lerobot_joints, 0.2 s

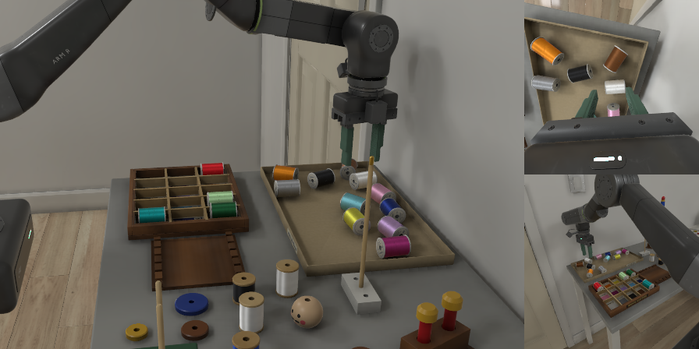R joints -8 65 36 0 79 -94, 774 35 67, -1 0 -100, 98 21 -1, 51. Torso joints 349. Base. Camera 357 -985 471, 20 90 -38, 98 -22 1
{"j1.pos": -8.0, "j2.pos": 64.5, "j3.pos": 36.2, "j4.pos": 0.1, "j5.pos": 79.4, "j6.pos": -94.4, "grip.pos": 47, "t1.pos": 348.9, "forward.pos": 0.0, "left.pos": 0.0, "turn_left.pos": 0.0}

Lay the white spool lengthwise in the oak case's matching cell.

{"j1.pos": -7.8, "j2.pos": 65.9, "j3.pos": 34.7, "j4.pos": 0.0, "j5.pos": 79.3, "j6.pos": -94.9, "grip.pos": 47, "t1.pos": 348.9, "forward.pos": 0.1, "left.pos": 0.0, "turn_left.pos": 0.0}
